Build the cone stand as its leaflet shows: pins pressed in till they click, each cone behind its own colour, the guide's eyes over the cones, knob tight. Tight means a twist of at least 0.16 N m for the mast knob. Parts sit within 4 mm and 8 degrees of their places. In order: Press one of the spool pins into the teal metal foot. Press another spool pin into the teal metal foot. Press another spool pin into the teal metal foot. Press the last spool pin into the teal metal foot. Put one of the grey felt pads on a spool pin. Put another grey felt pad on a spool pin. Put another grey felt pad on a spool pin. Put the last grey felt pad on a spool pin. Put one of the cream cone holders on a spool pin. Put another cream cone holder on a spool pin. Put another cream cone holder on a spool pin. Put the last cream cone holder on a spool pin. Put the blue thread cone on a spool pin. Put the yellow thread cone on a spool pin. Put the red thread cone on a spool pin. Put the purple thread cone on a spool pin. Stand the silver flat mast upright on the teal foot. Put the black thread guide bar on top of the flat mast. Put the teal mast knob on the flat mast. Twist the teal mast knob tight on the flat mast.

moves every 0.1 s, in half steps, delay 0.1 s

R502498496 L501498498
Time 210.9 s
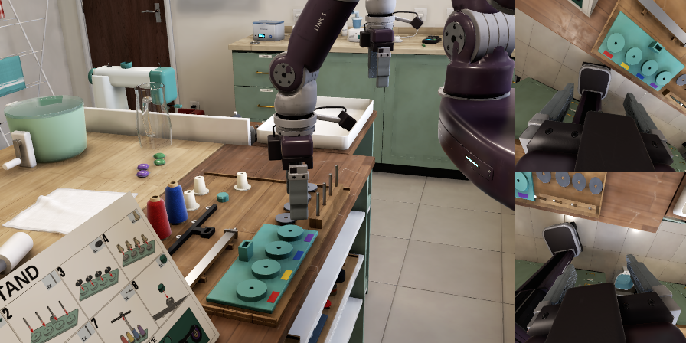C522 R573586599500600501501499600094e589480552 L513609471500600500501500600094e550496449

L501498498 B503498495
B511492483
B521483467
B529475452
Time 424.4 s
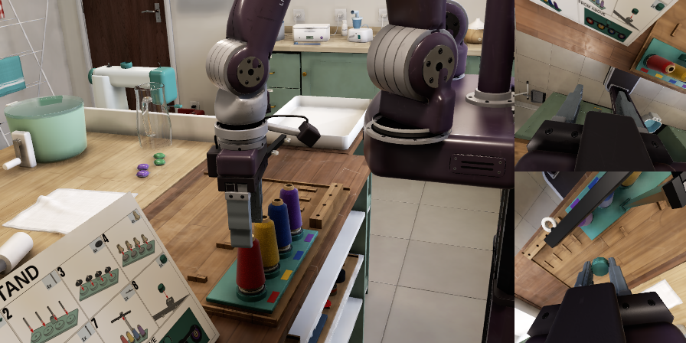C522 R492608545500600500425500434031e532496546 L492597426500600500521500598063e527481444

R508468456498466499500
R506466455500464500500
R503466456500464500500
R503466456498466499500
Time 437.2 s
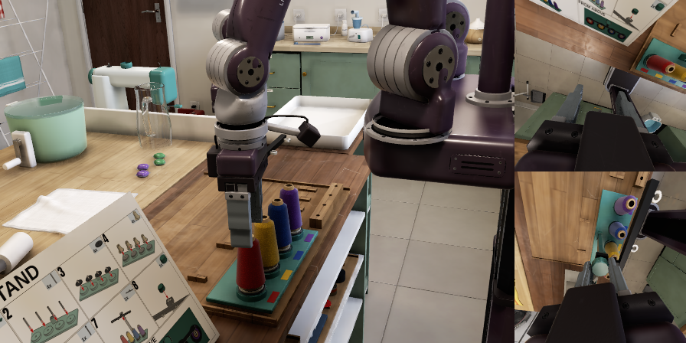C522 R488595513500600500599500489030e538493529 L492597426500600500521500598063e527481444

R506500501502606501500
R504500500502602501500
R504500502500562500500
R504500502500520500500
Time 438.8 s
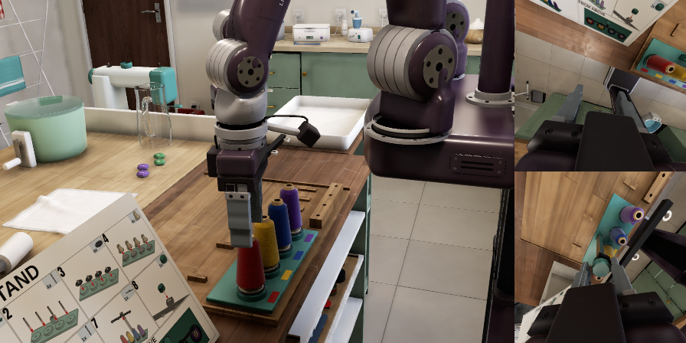C522 R489596513500600500593500537039e538493529 L492597426500600500521500598063e527481444

R502498501500394500500
R504498502500394500500e495496497 Le502500501
R504498502500392500500
R504500502499392497500
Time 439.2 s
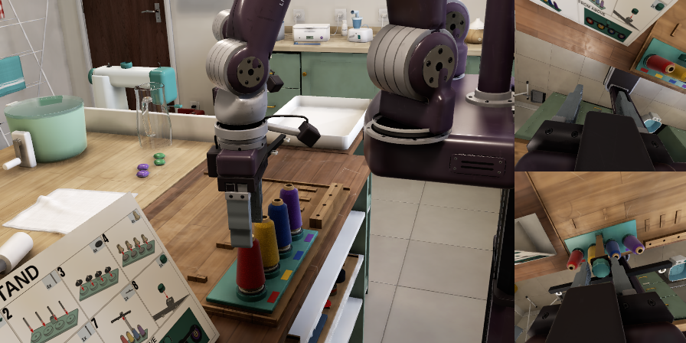C522 R489595513500600500536500593039e538493529 L492597426500600500521500598063e527481444

R502498501499392497500
R502498501500394500500
R504498500500394500500
R504498500498392499500
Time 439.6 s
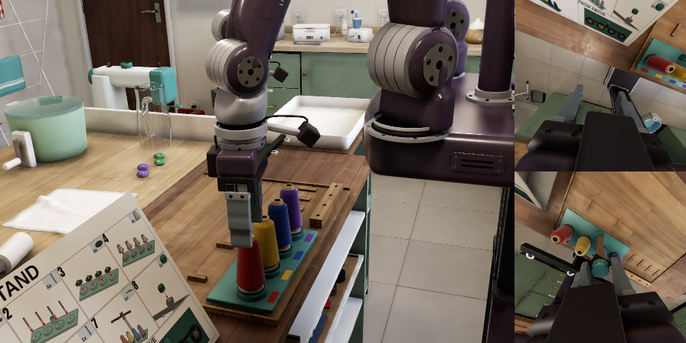C522 R489596513500600501456500590039e537493529 L492597426500600500521500598063e527481444

R502498501498390499500
R502498501500392500500
R504498502500394500500
R504498502498392499500
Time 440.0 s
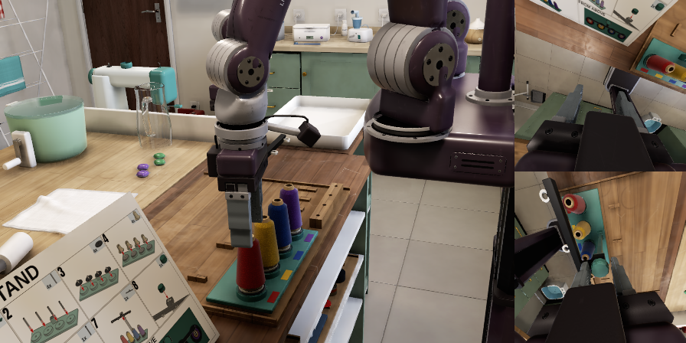C522 R489596513500600501404500528039e537493529 L492597426500600500521500598063e527481444

R504498502498394499500
R504498502499392502500
R502498501499394502500
R502498501498392499500
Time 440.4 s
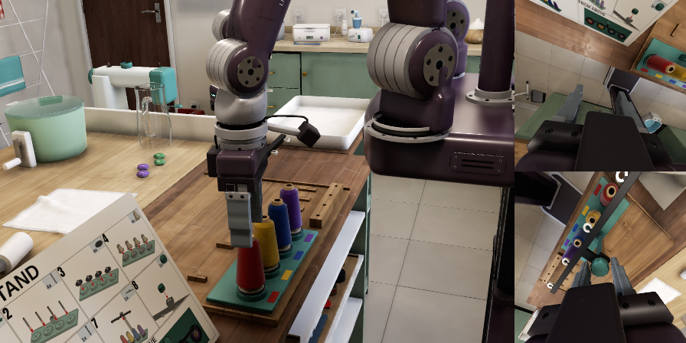C522 R489595513500600500415500448039e537493529 L492597426500600500521500598063e527481444

R504498502498392499500
R504498502500392500500
R504498502500400500500
R503498499500440500500
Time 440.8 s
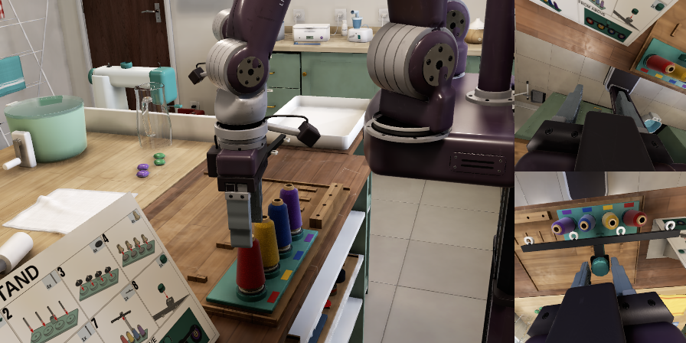C522 R489595513500600500481500402039e537493529 L492597426500600500521500598063e527481444

R502498501500480500500
hold
hold
R504500502499548502495
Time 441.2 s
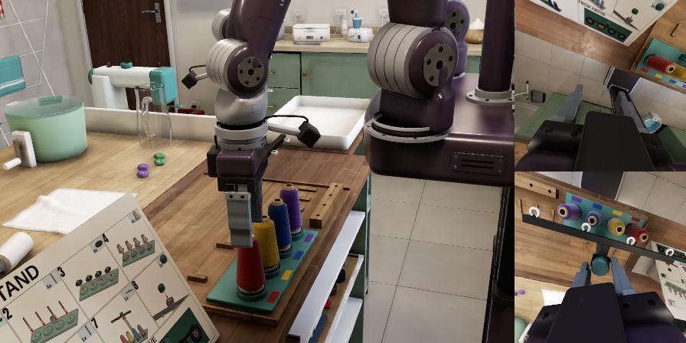C522 R489595513500600500509500400039e537493529 L492597426500600500521500598063e527481444

R504500500499594502500
R504498500500606500495
R504498502502606501500
R504498502502608501495
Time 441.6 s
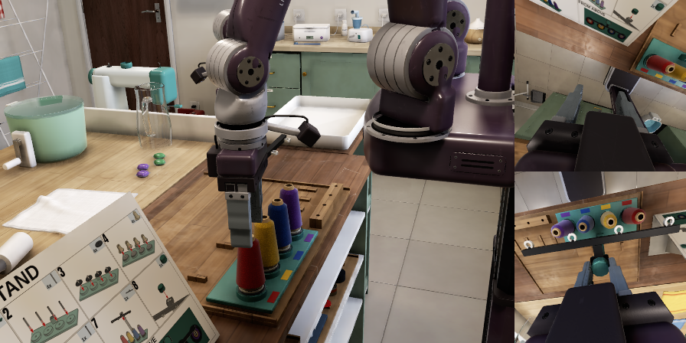C522 R489596513500600500455500411031e537493529 L492597426500600500521500598063e527481444

R504498502500608500500
R504498502500608500500
R504498502503608499500
R504498502503606499500
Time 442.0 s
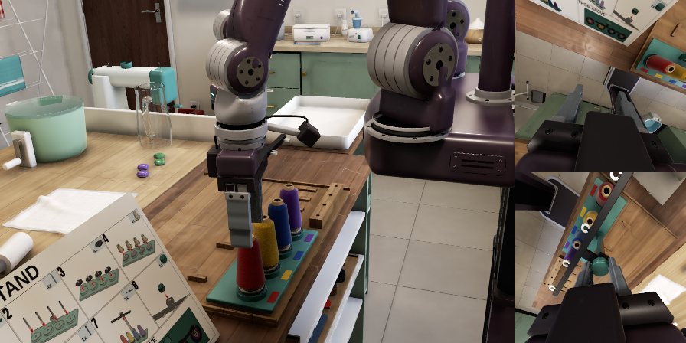C522 R489596513499600500403499474031e538493529 L492597426500600500521500598063e527481444

R504498500500608500500
R504498500500608500500
R504498502500608500500
R504498502500606500500
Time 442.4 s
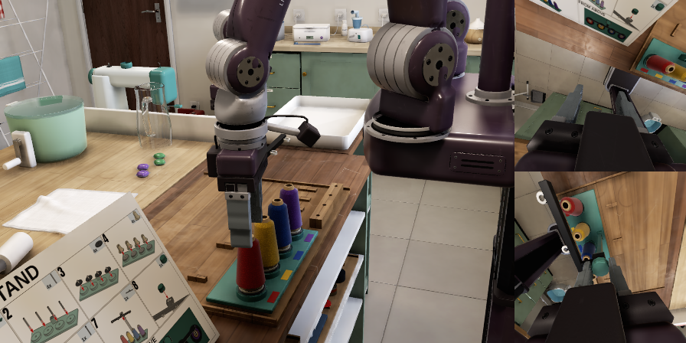C522 R489596513499600500415499553031e538493529 L492597426500600500521500598063e527481444

R504498502500608500500
R504498502500608500500
R502498501502608501500
R502498501502608501500
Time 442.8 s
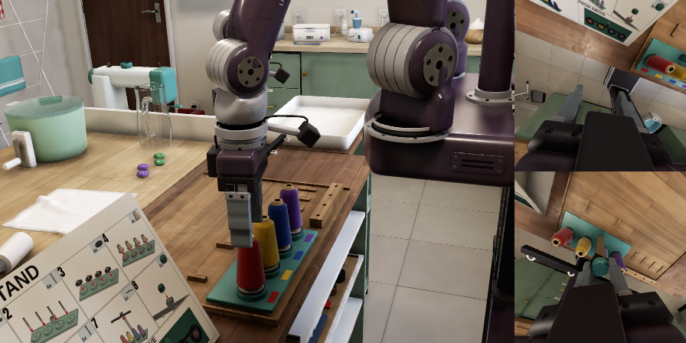C522 R489596513500600500482500598031e538493529 L492597426500600500521500598063e527481444

R504498502502608501500
R504500502502606501500
R504500502502608501500
R504500502503608499500
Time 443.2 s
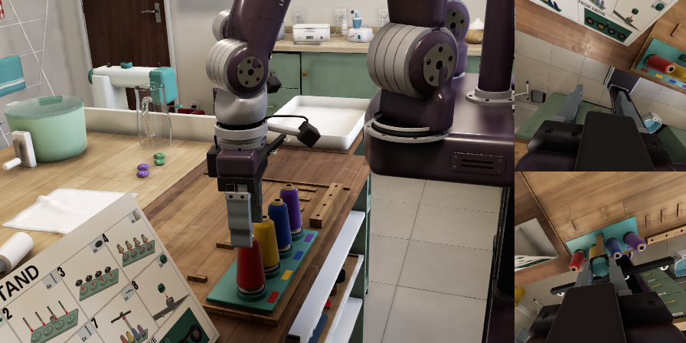C522 R489596513500600500560500580031e537493529 L492597426500600500521500598063e527481444

R504500502501608498500
R504500502500608500500
R505500503502608501500
R505500503503608499500
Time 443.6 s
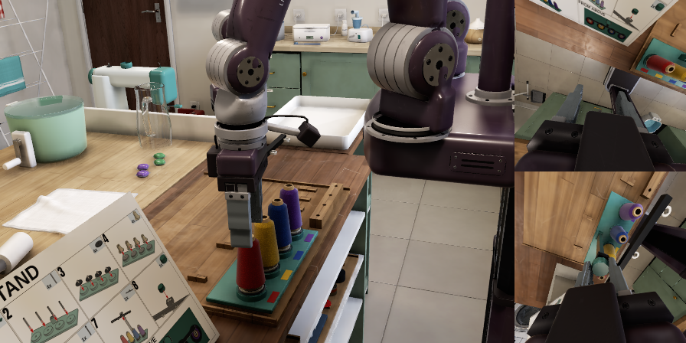C522 R488596513500600500599500510031e537493529 L492597426500600500521500598063e527481444

R504500500501608498500
R504500500500608500500
R504500502500600500500
R504500502500562500500
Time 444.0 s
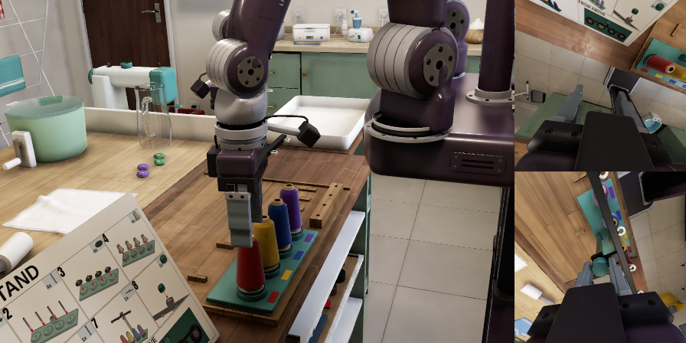C522 R489596513500600500575500434031e538493529 L492597426500600500521500598063e527481444

R504500502500522500500
hold
hold
R504500502500452500514
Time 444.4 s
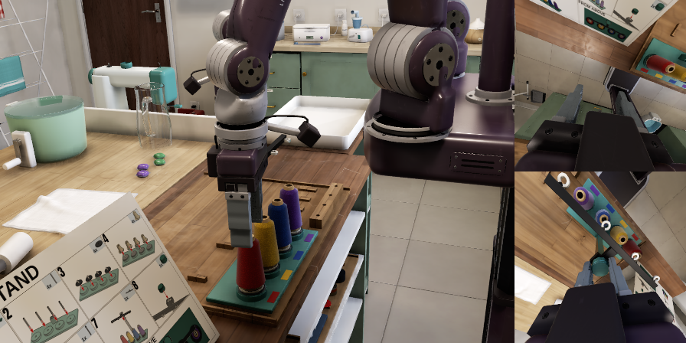C522 R489596513500600500553500415031e538493529 L492597426500600500521500598063e527481444

R504500502500406500508
R504500502501394498500
R502500501499392497500
R503500499498390499500
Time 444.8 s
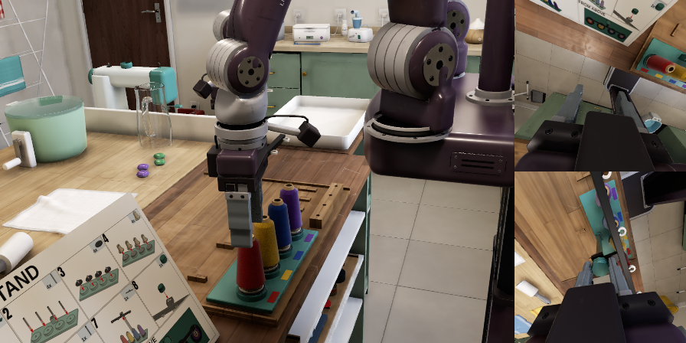C522 R489596513500600500590500455031e538493529 L492597426500600500521500598063e527481444

R504498500498390499500
R504496502498392499500
R502498501498392499500
R502498501500392500500
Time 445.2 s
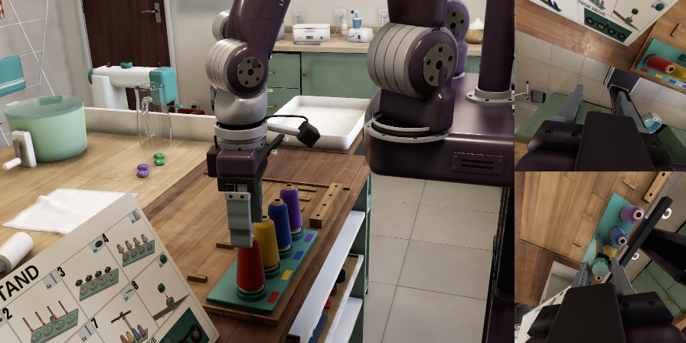C522 R489596513500600500593500536039e538493529 L492597426500600500521500598063e527481444

R504498502500392500500
R504498502498392499500
R504498502498392499500
R504498502500392500500
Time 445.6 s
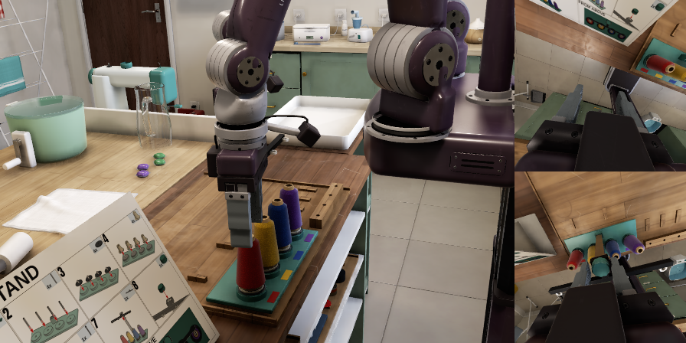C522 R489596513500600500536500593039e538493529 L492597426500600500521500598063e527481444

R502498501500392500500
R502498501500394500500
R502498501500392500500
R504498502500394500500
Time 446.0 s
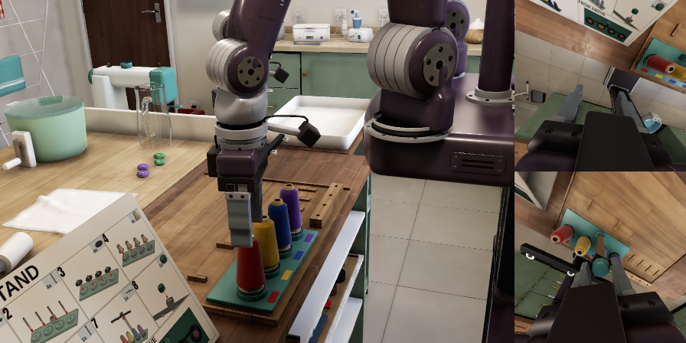C522 R489596513500600500455500589039e538493529 L492597426500600500521500598063e527481444

R504498502498394499500
R504498502498392499500
R502498501500392500500
R502498501500392500500
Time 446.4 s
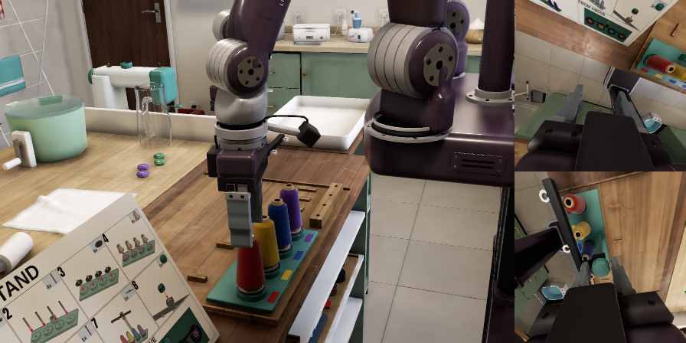C522 R489596513500600500404500528039e538493529 L492597426500600500521500598063e527481444

R504498500500394500500
R504498502500394500500
R502498501500394500500
R502498501498394499500
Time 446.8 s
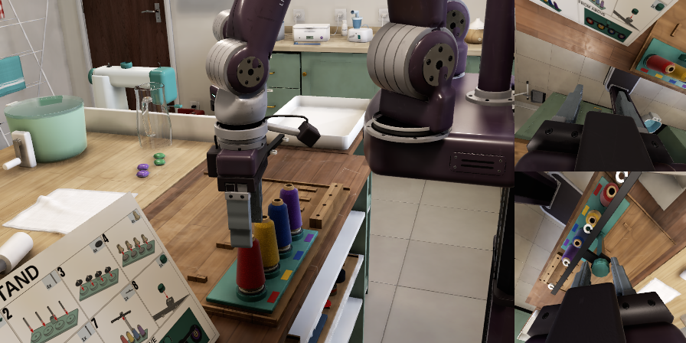C522 R489596513500600500415500448039e538493529 L492597426500600500521500598063e527481444

R504498502498392499500
R504498502498392499500
R504498502500400500500
R502498501499440502500
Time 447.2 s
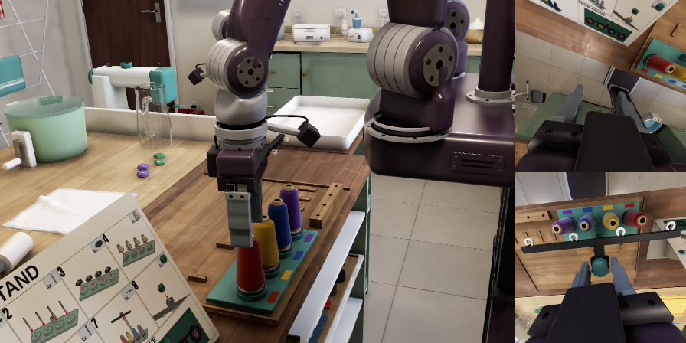C522 R489596513500600500481500402039e538493529 L492597426500600500521500598063e527481444

hold
R504498502500498500500
hold
R503498499500508500495
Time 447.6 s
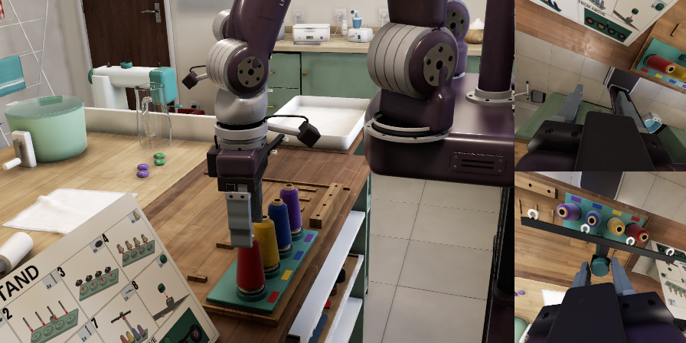C522 R489596513500600500508500400039e538493529 L492597426500600500521500598063e527481444

R503498499500546500500
R504498502500588500500
R504500502502606501495
R504500502502608501500
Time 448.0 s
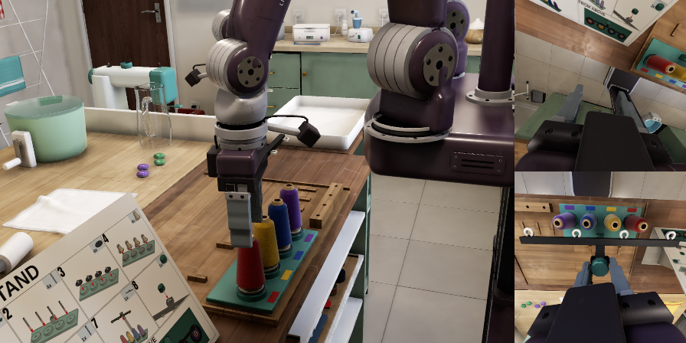C522 R489596513500600500474500404034e538493529 L492597426500600500521500598063e527481444

R504500502501606503495
R504500502501606503500
R504500502500606500500
R502500501500608500500
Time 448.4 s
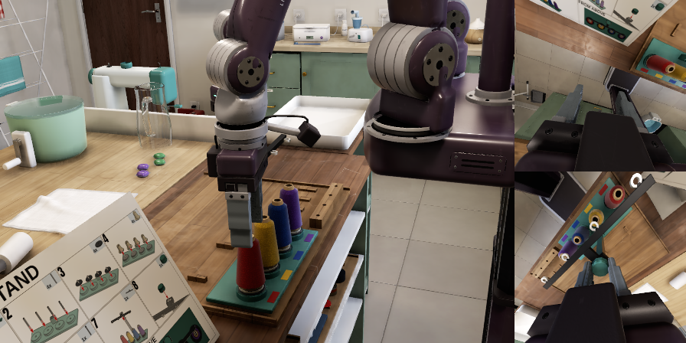C522 R489596513499600500411499454030e538493529 L492597426500600500521500598063e527481444

R502500501502608501500
R504500502502608501500
R504500502500608500500
R504500502500606500500
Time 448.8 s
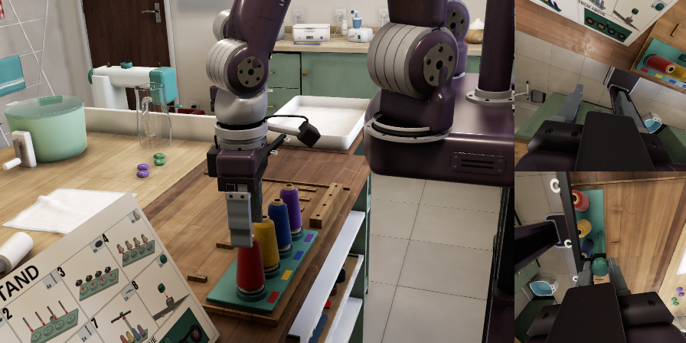C522 R489596513499600500406499535030e538493529 L492597426500600500521500598063e527481444

R504500502503606499500
R504500502503608499500
R504500502500608500500
R504500502502606501500
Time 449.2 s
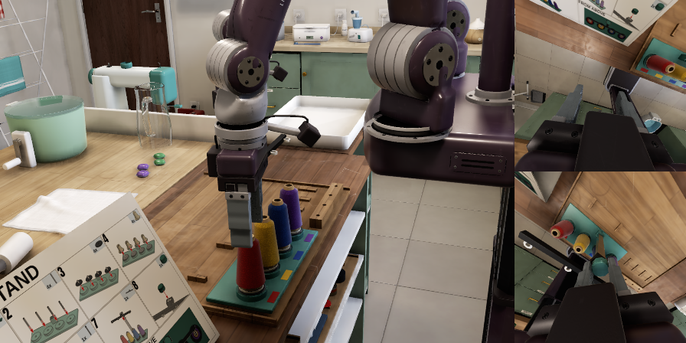C522 R489596513500600500462500593030e538493529 L492597426500600500521500598063e527481444

R504500502502608501500
R504500502502608501500
R503500504502608501500
R503500504503608499500
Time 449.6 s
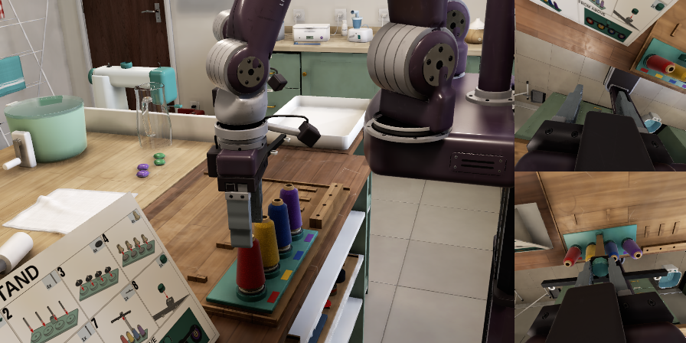C522 R489596512500600500542500591030e538493529 L492597426500600500521500598063e527481444

R504500502501606498500
R504500502500608500500
R504500502503608499500
R504500500503606499500
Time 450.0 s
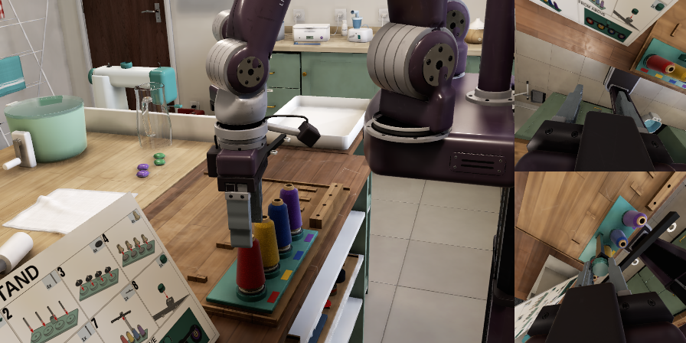C522 R488596513500600500595500530030e538493530 L492597426500600500521500598063e527481444

R504500500500608500500
R505500503500608500500
R504500502500606500500
R504500502500598500500
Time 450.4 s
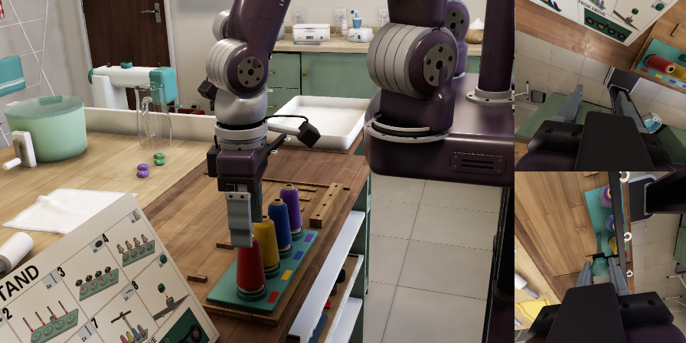C522 R489596513500600500586500450030e538493530 L492597426500600500521500598063e527481444

R504500502501562498500
R504500500501522498500
hold
hold
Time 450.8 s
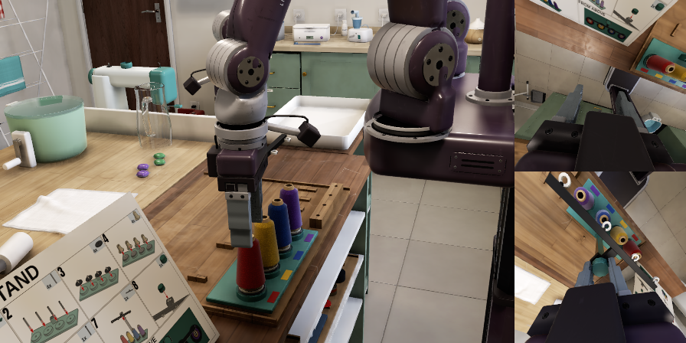C522 R489596513500600500553500415030e538494530 L492597426500600500521500598063e527481444

R504500502500452500515
R504500502500406500509
R502498501498392499500
R502498501498392499500
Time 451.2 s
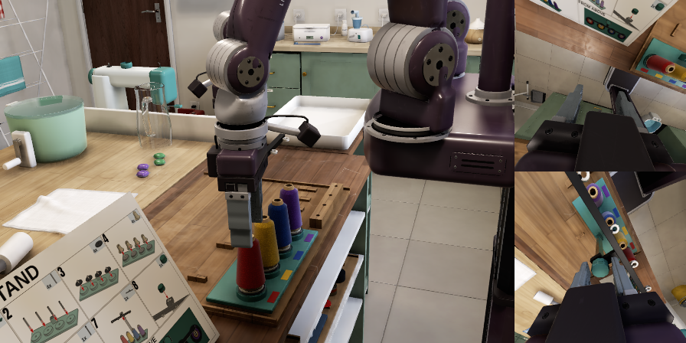C522 R489596513500600500579500438039e538494529 L492597426500600500521500598063e527481444

R502498501500392500500
R502498501500392500500
R502498501498390499500
R504498502498392499500
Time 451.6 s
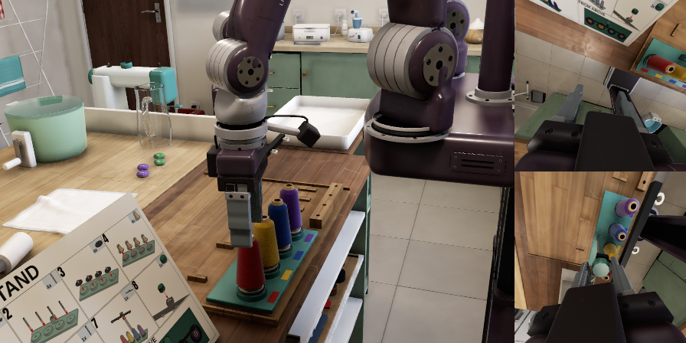C522 R489596513500600500599500517039e538494529 L492597426500600500521500598063e527481444

R504498502500394500500
R504498502500392500500
R502498501501392498500
R502498501499392497500
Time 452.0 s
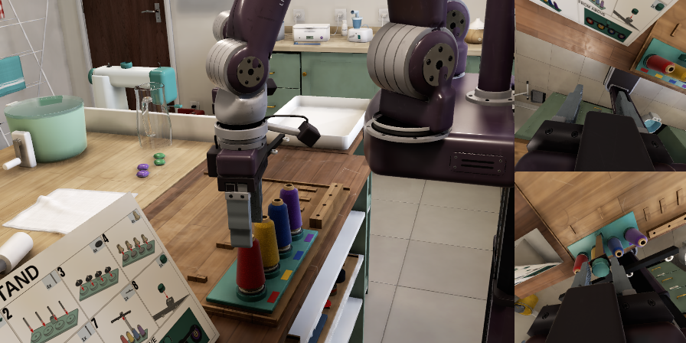C522 R489596513500600500554500584039e538494529 L492597426500600500521500598063e527481444

R504498502498392499500
R504498502500392500500
R504498502500392500500
R504498500498394499500
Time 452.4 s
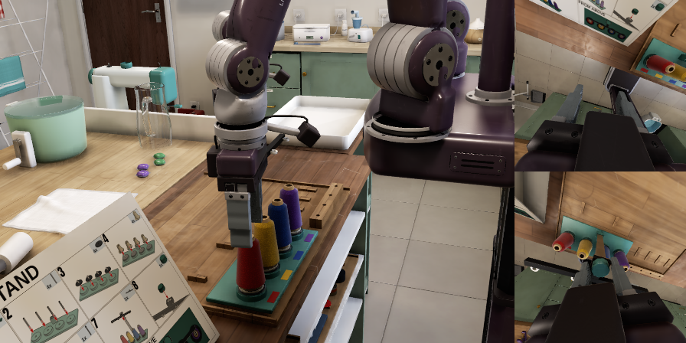C522 R489596513500600501474499597039e538494529 L492597426500600500521500598063e527481444

R504498502498392499500
R502498501500392500500
R502498501500394500500
R502498501500394500500
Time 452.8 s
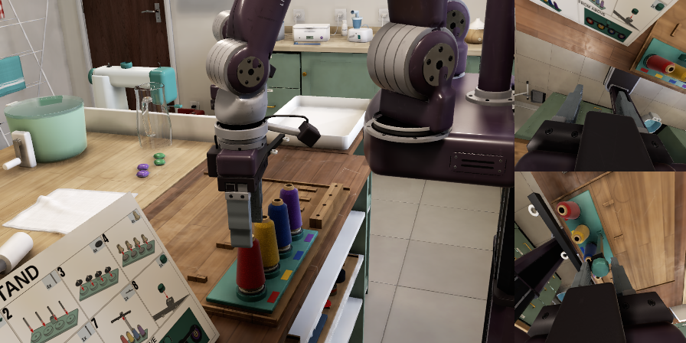C522 R489596513500600500411500546039e538494529 L492597426500600500521500598063e527481444

R504498502500392500500
R504498502498392499500
R504498502498392499500
R502498501500392500500
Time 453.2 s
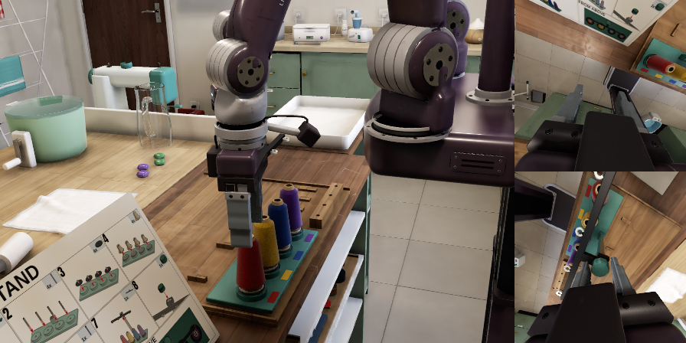C522 R489596513500600500406500466039e538494529 L492597426500600500521500598063e527481444

R503498499500392500500
R504498500498392499500
R504498502498394499500
R504498502498402499500
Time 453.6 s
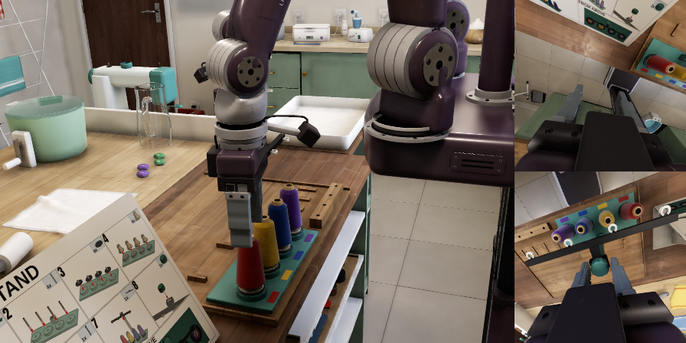C522 R489596513500600500462500408039e538494529 L492597426500600500521500598063e527481444

R504500502500438500500
R502500501499478502500
hold
hold
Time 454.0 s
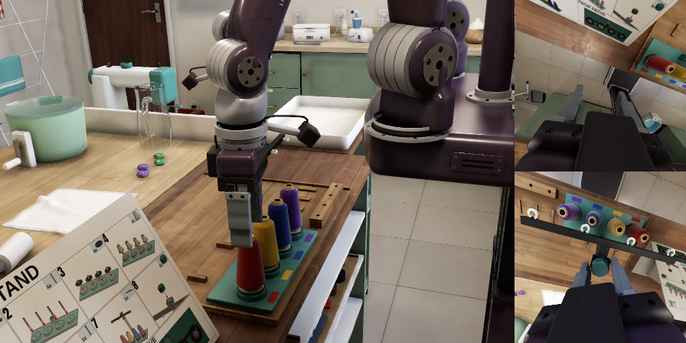C522 R489596513500600500509500400039e538494529 L492597426500600500521500598063e527481444

R504498502500548500495
R504498502500592500500
R504498502502606501495
R504498502502608501500
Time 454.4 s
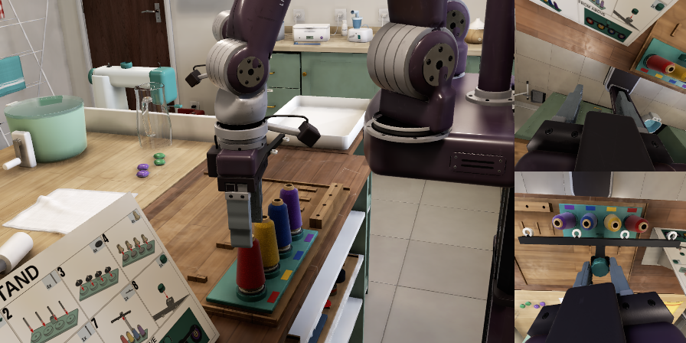C522 R489596513500600500475500403034e538494530 L492597426500600500521500598063e527481444

R502498501502606501495
R502498501502608501500
R504498502502608501500
R504498502502608501500
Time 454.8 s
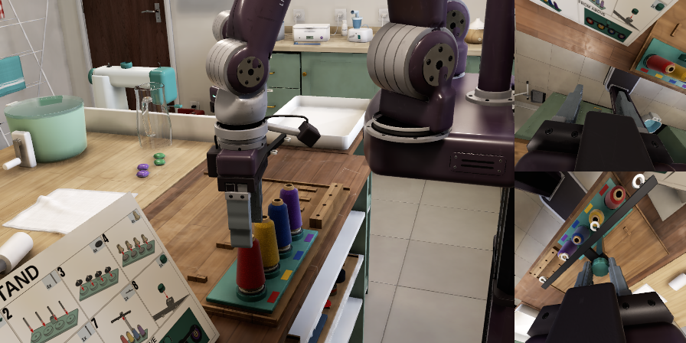C522 R488596513500600500412500453031e538494529 L492597426500600500521500598063e527481444

R504498502500608500500
R504498502500608500500
R504498502500608500500
R504498500500606500500
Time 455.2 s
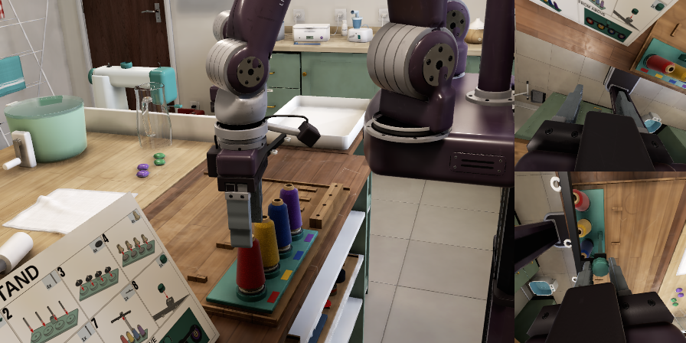C522 R488596513499600500406499534031e538494529 L492597426500600500521500598063e527481444

R504498500503606499500
R504498502503608499500
R504498502500608500500
R504500502502608501500
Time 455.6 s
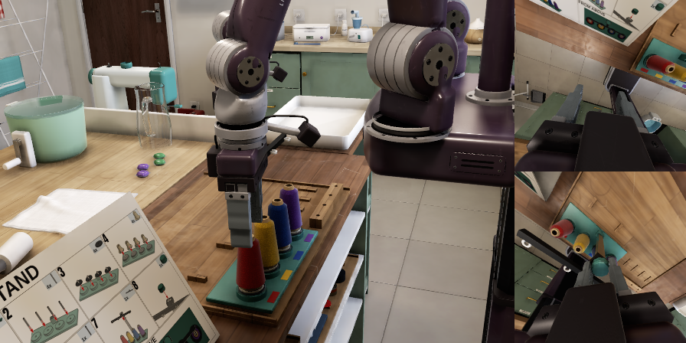C522 R489596513500600501461499592031e538494529 L492597426500600500521500598063e527481444

R504500502502608501500
R504500502502608501500
R504500502502608501500
R504500502502606501500
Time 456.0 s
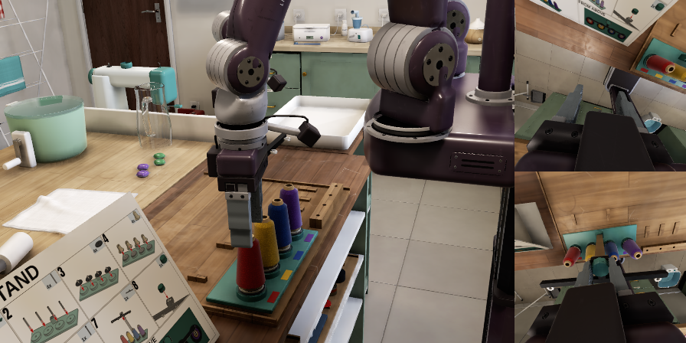C522 R489596512500600500542500591031e538494529 L492597426500600500521500598063e527481444

R504500502502608501500
R505500503503608499500
R505500503501608498500
R504500502500608500500
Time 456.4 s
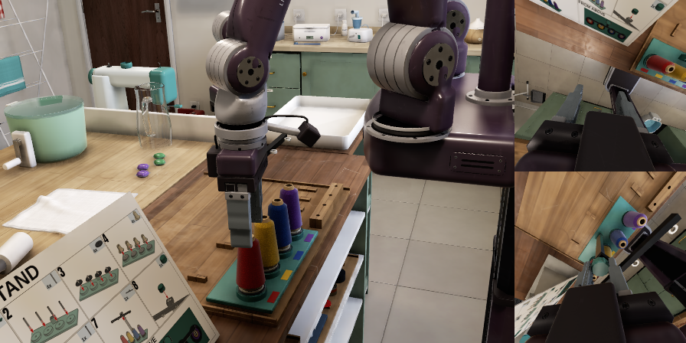C522 R489596513500600500595500532031e538494529 L492597426500600500521500598063e527481444

R504500502502608501500
R504500500502602501500
R506498501500564500500
R506498501500522500500
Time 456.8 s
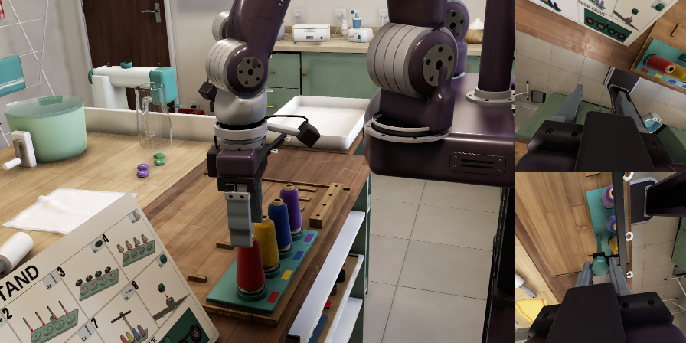C522 R488596513500600500589500454031e538494529 L492597426500600500521500598063e527481444

R504498502500504500504
hold
hold
hold
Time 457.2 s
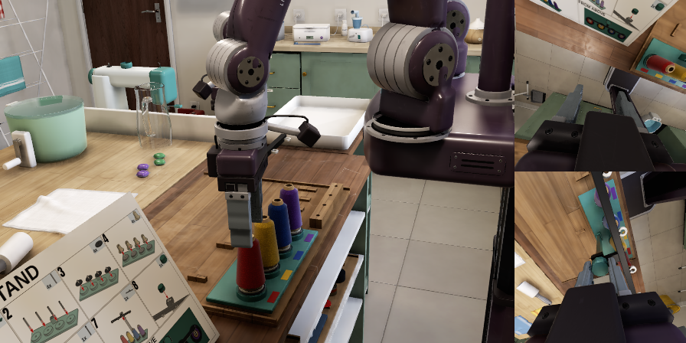C522 R489596513500600500584500445030e538494529 L492597426500600500521500598063e527481444

hold
R503498499500454500514
R504498500499408497509
R504498502499394497500
R502498501498392499500
